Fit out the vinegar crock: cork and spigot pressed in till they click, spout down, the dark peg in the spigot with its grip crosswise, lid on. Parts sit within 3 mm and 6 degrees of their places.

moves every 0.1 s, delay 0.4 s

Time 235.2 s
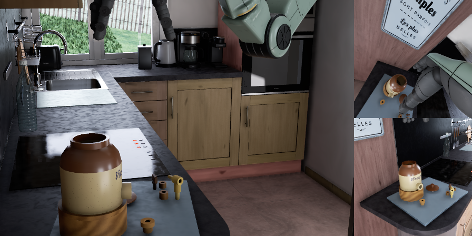C515 R479519480500600500400500504115t519487648i527625649m505626650r484626645e550524526

hold
R500502500500499500500t500503501i500496501m500496500r500496500
R501505500500497500500t500507501i500493501m500493500r500493500
R502512500500493500500t500510501i500491500m500490500r500490500
R502519500500489501500t500511500i500490500m500489500r500490500
R502526500500486501500t500510500i500490500m500489500r500489500
R502529500500484501500t500510500i500490500m500489500r500489500
R503531500500483501500t500511500i500490500m500489500r500489500
R503532500500483501500t500511500i500490500m500489500r500490500
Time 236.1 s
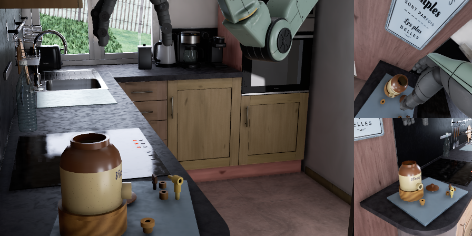C515 R479521480500600500400500498105t520494649i527617650m505619650r484619645e550526528

R503532500500483500500t500511500i500489500m500489500r500490500
R503532499500483500500t500508500i500495500m500495500r500495500
R504532499500483501500t500503500i500496500m500496500r500496500
R504532499500483501500t500502500r500498500
R504532499500483501500t500503500i500496500m500497500
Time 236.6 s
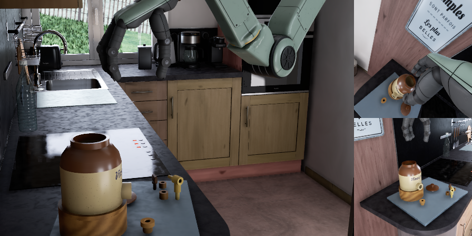C515 R480537480498600501405498468071t520511649i527601650m505601650r484602645e556537538

R505532498500482501500t500500499i500499500m500499500
R505532498499483501500t500500499
R505532499499483501500t500499500m500501500
R506533499500483500500
R505533499500483500500
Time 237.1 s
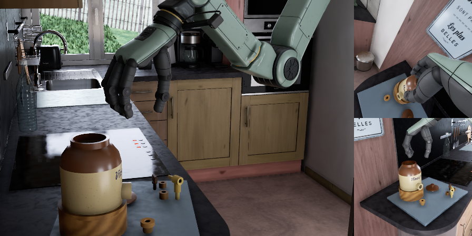C515 R483557479496600501423498436055t520519649i527593650m505593650r484595645e561545547

R505533499500483501500
R504532499500483501500
R503532501500483501500
R503533502500483501500
R501534504500483500500
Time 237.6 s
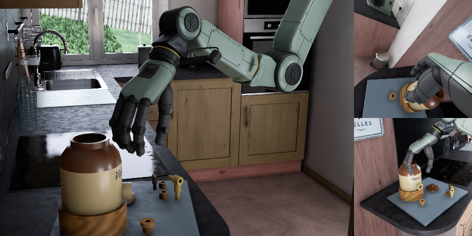C515 R486575478495600499449497414056t520518649i527593650m505594650r484595645e564549554

R498534506499483500500
R497532507499484500500
R496528508500486500500
R496521507500489500500
R497514506499493500500
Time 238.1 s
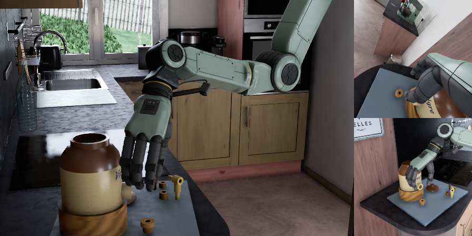C515 R487594479495600498479497402056t520519649i527593650m505594650r484595645e563550557

R498506503499496501500
R499502501
hold
hold
hold
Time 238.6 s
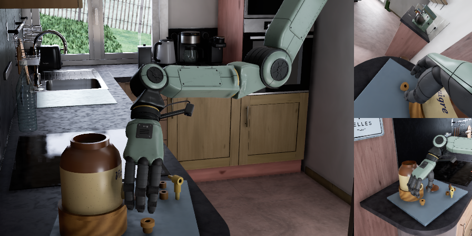C515 R485606482495600496500496400056t520519649i527593650m505594650r484595645e558547558

R500504500t500502500i500497500m500498500r500498500
R500508499501500499500t500505500i500495500m500495500r500495500
R501513499i500495500m500495500r500495500
R501517499t500505500i500495500m500495500r500495500
R501518499t500504500m500496500r500496500
R500515499t500506499i500496499m500498499
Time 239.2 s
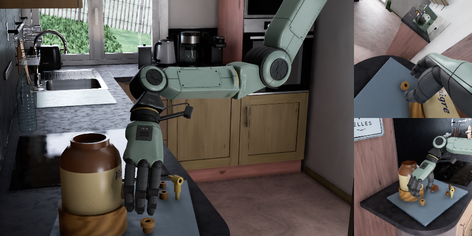C515 R485607483495600496501496400054t520519649i527592650m505593650r484594645e557547558

R500510500t499500500i500499500m500499500
R500505500t499500500i500501500
R500502500
hold
hold
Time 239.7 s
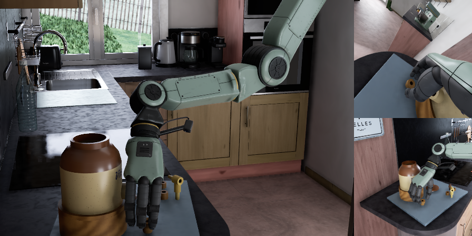C515 R485616482496600496501496400039t520527648i527585650m505586649r484587645e556546556

Rt500501500i500498500m500498500r500498500
Rt500505500i500495500m500495500r500495500
Rt500508500i500491500m500492500r500492500
Rt500510500i500490500m500490500r500490500
Rt500511500i500489500m500489500r500489500
Rt500504500i500494500m500498500r500495500
Rt501510497i500494498m500498498r500497500
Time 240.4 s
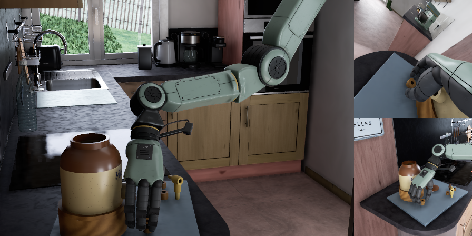C515 R485617482495600496501496400038t519527649i527584650m505584650r484585645e556546556

Rt503523492i500489495m500495496
Rt504533487i499483493m500491496
R500497500t503527490i499484494
R502493500500500501500t502520494i499486496r500498500
R504490499501499502500
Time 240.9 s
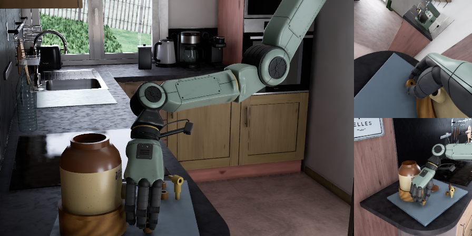C515 R485617482495600496501496400023t519534649i527575651m505577650r484573646e556546556

R506488497502497504500
R507488494504495507500
R508490493506494510500
R508491493507493512500
R508494495507492513500
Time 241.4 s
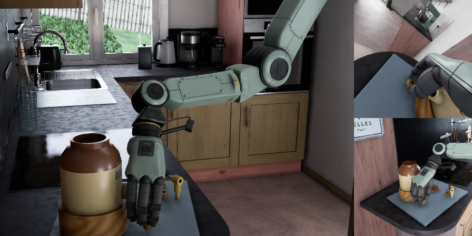C515 R486614482494600497502497400021t520537648i528576650m504577650r484571646e557547557

R508495497507491514500
R507496499507491514500
R506497501508492514500
R506497502508492514500
R506497502507491514500
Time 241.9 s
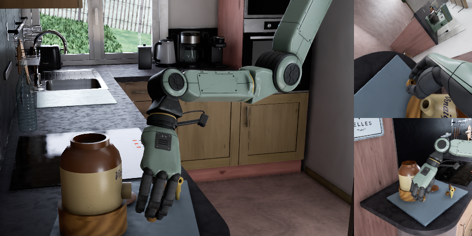C515 R489609479474596505513509401021t520536648i528575650m504577650r484570646e565550556

R505497504507491513500t501521493
R505497505508492513500
R504498505508492514500
R504499505507492514500
R505499505507492514500
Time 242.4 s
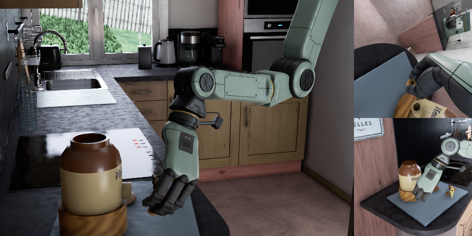C515 R491607480450586511523525406021t520536648i528575650m504577650r484570646e574554557

R504499505507492514500
R503499505507492514500
R503499505508492514500
R503499505508492514500
R502500505508492514500
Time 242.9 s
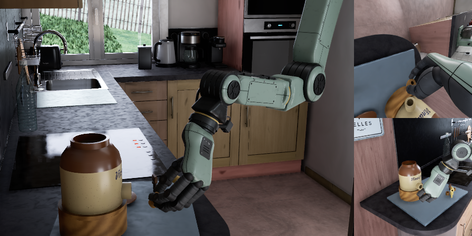C515 R493605483426566511529547416021t519537648i528575650m504577650r484570646e583557561

R501501505507492514500
R499501504507491514500
R498502505508491513500t501522493i499485495m502491497
R497502505508492513500t500520493i499486495
R496503506508492514500
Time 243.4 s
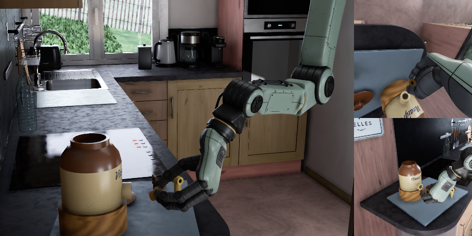C515 R493603485410542506526565429021t519537648i528575650m504577650r484570646e590560566

R493503506507492514500
R491503506506493512500t503523493
R490503505505495509500
R490502503504496507500t504525492i499486495m500490496
R492501502i499485495m500489496
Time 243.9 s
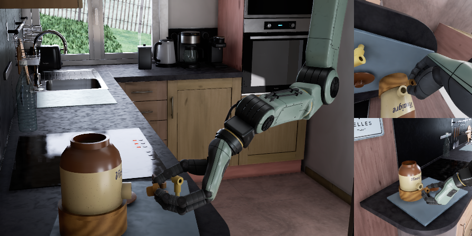C515 R491603487402517495517580443021t518536648i527575650m506577650r484570646e595561572

R494500501501499501500t504526491
R497500500
Rt505526491
hold
hold
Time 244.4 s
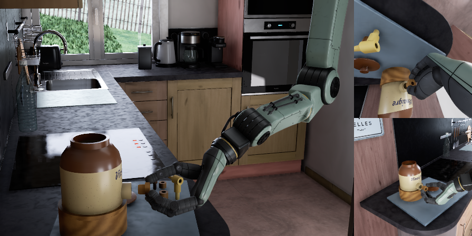C515 R486604489401502486508586450021t517536648i527575650m505577650r484570646e596562573

Rt503522493i499486495m501490496
Rt502521494i499487496
hold
Rm501491497
R499500500
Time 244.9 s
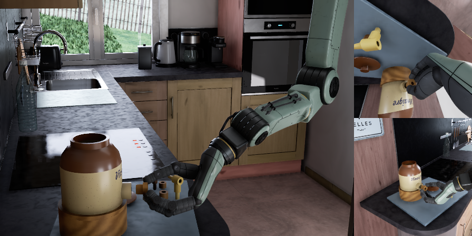C515 R486604489401501486508587451021t519536648i527575650m505577650r484570646e595562573

R498501500500499501500
R497501500500498501500
R495501501500498501500
R492501501500497501500
R493501500
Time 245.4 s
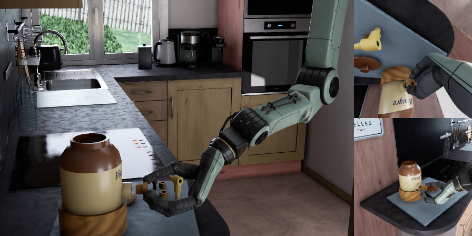C515 R485604489401502486508587451021t519536648i527575650m506577650r484570646e595562573

R495501500
R497500500
hold
hold
R498500500
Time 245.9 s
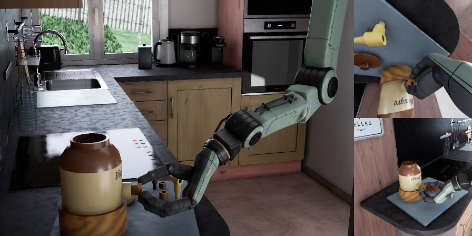C515 R482604489402500482509587451021t519536648i527575650m506577650r484570646e594561572

R496500500
R494499500499499500500
R492499501
R492500500
R493500500t503523493i499486496m500490496
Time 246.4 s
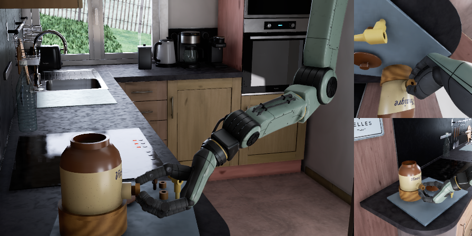C515 R481604489402500482509587451021t519536648i527575650m506577650r484570646e593561572

R493500500t503526491i499484494m500489495
Rt504529490i500482494m501488495
R496499500t504530489m501488495
R498499500
R499500500m501487495
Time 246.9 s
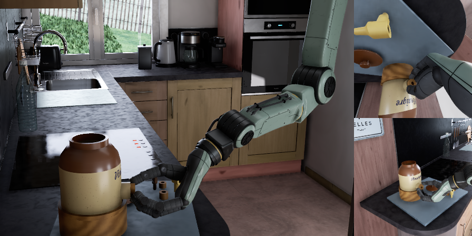C515 R478604489402500481509586451021t519536648i527575650m505577650r484570646e592561571

R501500500
hold
Rt504527491i498484494m501488495
Rt503522493i498487496m500489496
Rt503520494m500490496
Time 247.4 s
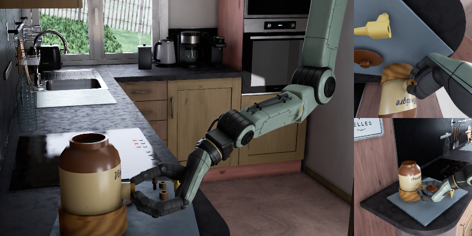C515 R479604489402500481509586451020t519537648i528574650m505577650r484570646e592561571

Ri499487496
Rm501490496
Rt502517495i499489497m501492497
R499500500t501506499i500496499m500497499
R498500500t500499500i500501500m500501500
Rr500501500
Ri500501500m500501500r500502500
Rt501500500i500501500m500501500
Rt500498500i500503500m500503500r500504500
Rt500493500i500508500m500507500r500508500
Rt500490500i500511500m500509500r500514500
Rr500514500
Ri500504500m501503500r500509500
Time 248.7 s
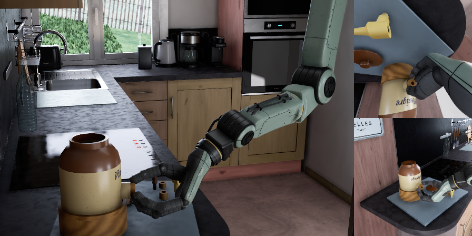C515 R478604489402500481509586451025t519534649i528577650m505579650r484572646e592561571

hold
hold
R501500500
R502500500
R506499501t500501500
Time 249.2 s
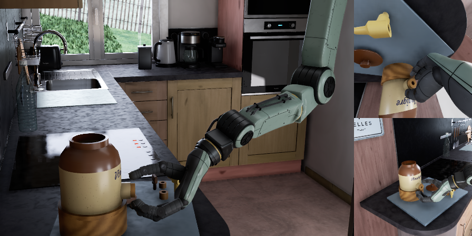C515 R478604489402500481509586451045t519524649i528588650m505588650r484588646e592561571

R510499502500501499500
R512498502498504498500
R512495503497507497500
R510494505496510495500
R507492505494513493500
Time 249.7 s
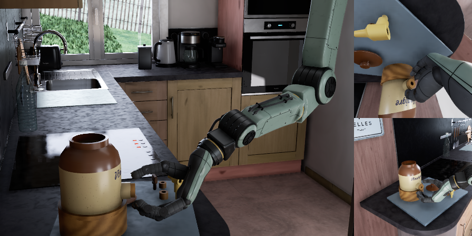C515 R480604489402500481509586451045t519524649i528588650m505588650r484589646e593561571

R504491505494514492500
R503491505494514493500
R503492505494513493500
R502493505495511494500
R501495504497508496500
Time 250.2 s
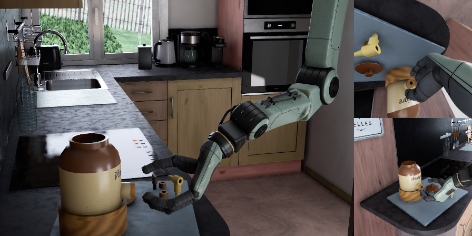C515 R485601492400509499508581443045t519525649i528588650m505588650r484589646e595561572

R501497502498505497500
R501499501499503499500
hold
R500500500
hold
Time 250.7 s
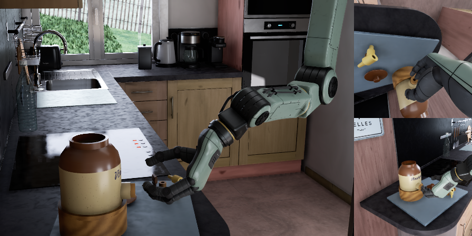C515 R487598496404520517505576435045t519525649i528588650m505588650r484589646e593561569

hold
Rt500496501i500504501m500502500r500499500
Rt500486502i501516502m500510501r500487495
Rt500473501i502524501m501523501r501468475
Rt501469498i503530497m502530500r502462452
Rt501476497i502521497m503527498r503475447
Rr502492462
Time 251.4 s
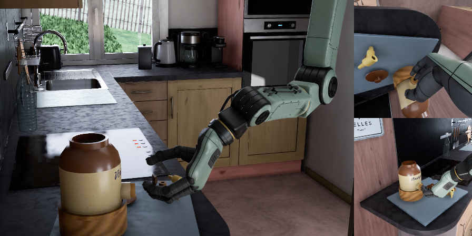C515 R487598496404521519504575434049t519522649i528591651m505589650r484588645e593561569

Rr501499486
Rr500500494
Rt500501500i500499500m500498500r500501497
R501500501499501499500t500505501i500495500m500494500
R503500501498503498500t500508501i500492500m500491500
